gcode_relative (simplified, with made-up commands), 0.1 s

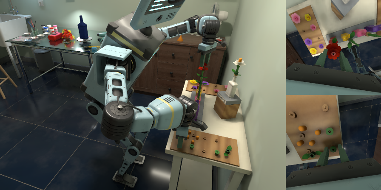R 405 -327 811, 0 -1 -100, 5 -100 1, 30. L 451 119 1027, 0 0 -100, -51 -86 0, 38. Base. Camera 429 -973 1479, -25 80 -55, 95 31 1

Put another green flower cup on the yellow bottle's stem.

T1 G91 G1 X0.0 Y0.0 Z0.0 A0.0 B0.0 C0.0 S15.2
T2 G91 G1 X0.5 Y0.0 Z-3.6 A0.0 B0.0 C0.0 S34.1
